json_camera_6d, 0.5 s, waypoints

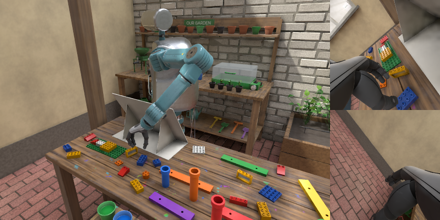R 1 -369 1959, 2 92 40, -95 -10 29, 96, tips 15 -12 123, 21 106 124, 4 106 125. L -125 170 1026, 2 92 40, 92 14 -36, 44, tips 15 -17 124, 24 -76 125, 6 -76 125. Base. Camera 654, -2 -92 -40
{"right": {"position": [0.001, -0.369, 1.959], "rotation": [-0.310, 0.387, -0.868, -0.950, -0.103, 0.294], "gripper": 0.096, "thumb": [0.015, -0.012, 0.123], "index": [0.021, 0.106, 0.124], "middle": [0.004, 0.106, 0.125]}, "left": {"position": [-0.125, 0.170, 1.026], "rotation": [0.384, -0.373, 0.845, 0.923, 0.137, -0.360], "gripper": 0.044, "thumb": [0.015, -0.017, 0.124], "index": [0.024, -0.076, 0.125], "middle": [0.006, -0.076, 0.125]}, "base": [0.000, 0.000, 0.000]}

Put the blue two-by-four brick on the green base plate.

{"right": {"position": [0.001, -0.369, 1.959], "rotation": [-0.310, 0.387, -0.868, -0.950, -0.103, 0.294], "gripper": 0.096, "thumb": [0.015, -0.012, 0.123], "index": [0.021, 0.106, 0.124], "middle": [0.004, 0.106, 0.125]}, "left": {"position": [-0.115, 0.196, 1.030], "rotation": [0.278, -0.392, 0.877, 0.960, 0.091, -0.264], "gripper": 0.044, "thumb": [0.015, -0.017, 0.124], "index": [0.024, -0.076, 0.125], "middle": [0.006, -0.076, 0.125]}, "base": [0.000, 0.000, 0.000]}
